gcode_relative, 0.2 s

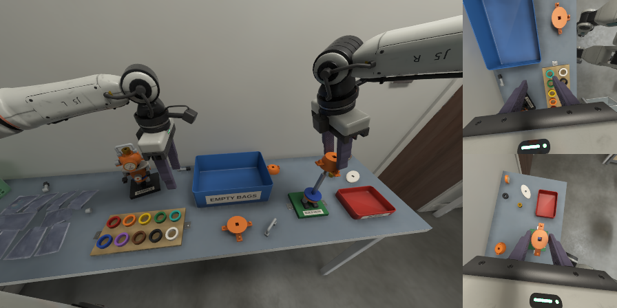R 536 -190 237, 14 -38 -91, -94 -34 0, 47. L 419 260 177, 0 0 -100, -94 -33 0, 67. Base. Head 13 40. Camera 153 19 524, 75 17 -64, 23 -97 0

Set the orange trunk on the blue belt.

T1 G91 G1 X-2.0 Y2.3 Z-8.2 A0.2 B0.0 C0.2 S33.5
